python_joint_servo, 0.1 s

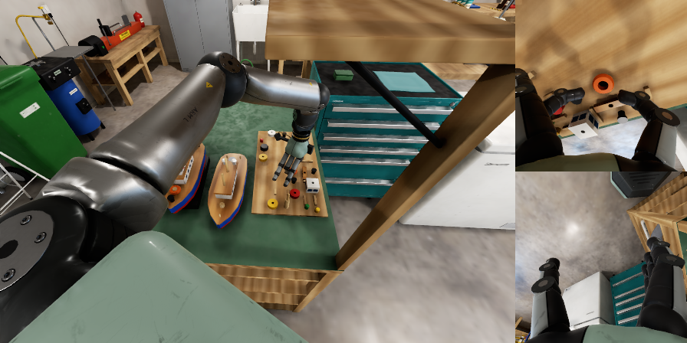R joints 1 130 10 126 -70 37 46, 379 -397 1133, 0 1 -100, 0 100 1, 126, tips 0 -75 145, 23 74 147, 0 74 147, -23 74 147. L joints 99 17 -127 60 -67 26 -49, 647 215 884, -7 0 -100, 100 -7 -7, 45, tips 0 33 129, 23 -102 130, 0 -30 131, -23 -100 132. Torso joints 742. Base. Head 33 48. Camera 121 41 1466, 56 36 -75, 54 -84 0
right.servo_j([0.016, 2.274, 0.166, 2.201, -1.221, 0.653, 0.805])
right.gripper.move(0.126)
right.move_thumb(0.000, -0.075, 0.145)
right.move_index(0.023, 0.074, 0.147)
right.move_middle(0.000, 0.074, 0.147)
right.move_ring(-0.023, 0.074, 0.147)
left.servo_j([1.727, 0.305, -2.208, 1.054, -1.164, 0.459, -0.861])
left.gripper.move(0.045)
left.move_thumb(0.000, 0.033, 0.129)
left.move_index(0.023, -0.102, 0.130)
left.move_middle(0.000, -0.030, 0.131)
left.move_ring(-0.023, -0.100, 0.132)
torso.move(0.742)
base.move(0.000, 0.000, 0.000)
head.move(0.572, 0.841)

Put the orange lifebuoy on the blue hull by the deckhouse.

left.servo_j([1.707, 0.306, -2.208, 1.047, -1.147, 0.445, -0.859])
left.gripper.move(0.046)
left.move_index(0.023, -0.103, 0.130)
left.move_middle(0.000, -0.031, 0.131)
left.move_ring(-0.023, -0.104, 0.128)
